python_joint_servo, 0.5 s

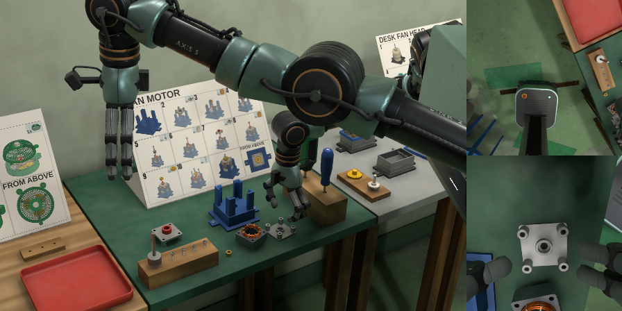R joints -21 51 112 47 -84 -110, 310 -418 58, 0 1 -100, -60 80 1, 54, tips 0 -36 134, 12 35 134, -12 35 134. L joints 100 -22 9 5 -106 114, 629 -10 471, 3 -2 -100, 2 -100 2, 126, tips 0 75 145, 12 -74 147, -12 -74 147. Torso joints 835. Base. Camera 480 893 964, -3 -87 -49, -100 2 1
right.servo_j([-0.374, 0.881, 1.959, 0.817, -1.465, -1.913])
right.gripper.move(0.054)
right.move_thumb(0.000, -0.036, 0.134)
right.move_index(0.012, 0.035, 0.134)
right.move_middle(-0.012, 0.035, 0.134)
left.servo_j([1.743, -0.377, 0.150, 0.085, -1.854, 1.989])
left.gripper.move(0.126)
left.move_thumb(0.000, 0.075, 0.145)
left.move_index(0.012, -0.074, 0.147)
left.move_middle(-0.012, -0.074, 0.147)
torso.move(0.835)
base.move(0.000, 0.000, 0.000)

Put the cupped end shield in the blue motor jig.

right.servo_j([-0.367, 0.847, 1.942, 0.782, -1.473, -1.933])
right.move_thumb(0.000, -0.036, 0.135)
left.servo_j([1.733, -0.376, 0.169, 0.083, -1.871, 1.990])
